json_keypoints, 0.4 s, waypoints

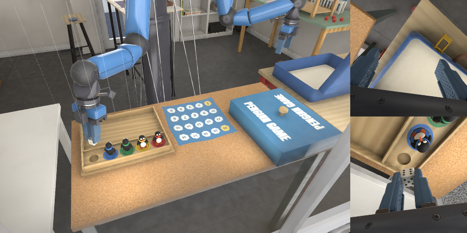R 276 -638 119, 6 -18 -98, 94 34 0, 21. L 451 383 170, 0 0 -100, 0 100 0, 94. Base. Camera 850 -830 655, -54 55 -64, 71 70 0
{"right": {"points": [267.8, -616.4, 236.7, 256.4, -645.2, 119.0, 294.8, -631.3, 118.9]}, "left": {"points": [451.1, 382.6, 290.0, 451.3, 439.6, 170.0, 451.1, 325.6, 169.9]}, "base": [0.0, 0.0, 0.000]}

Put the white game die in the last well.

{"right": {"points": [259.7, -623.2, 231.8, 256.5, -649.2, 114.3, 275.6, -643.2, 114.1]}, "left": {"points": [451.3, 382.7, 289.7, 451.4, 439.8, 169.7, 451.3, 325.8, 169.6]}, "base": [0.2, 0.2, 0.001]}
